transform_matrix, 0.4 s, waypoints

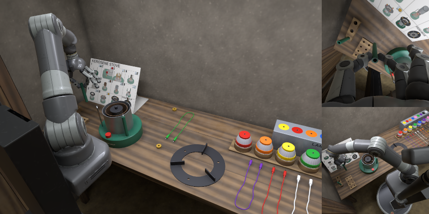R 481 480 1051, 2 -1 -100, 61 -79 2, 11, tips 0 -20 175, 30 95 176, 0 15 177, -30 94 176. Base. Camera -260 -678 1764, 64 50 -58, 57 -82 -8
matrix: 0.792 0.611 0.021 0.481 0.611 -0.792 -0.011 0.480 0.010 0.021 -1.000 1.051; gripper: 0.011; thumb: 0.000 -0.020 0.175; index: 0.030 0.095 0.176; middle: 0.000 0.015 0.177; ring: -0.030 0.094 0.176
base: 0.000 0.000 0.000

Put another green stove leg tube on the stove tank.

matrix: 0.821 0.570 0.023 0.525 0.571 -0.821 -0.024 0.350 0.005 0.033 -0.999 1.112; gripper: 0.000; thumb: 0.000 -0.008 0.171; middle: 0.000 -0.003 0.170
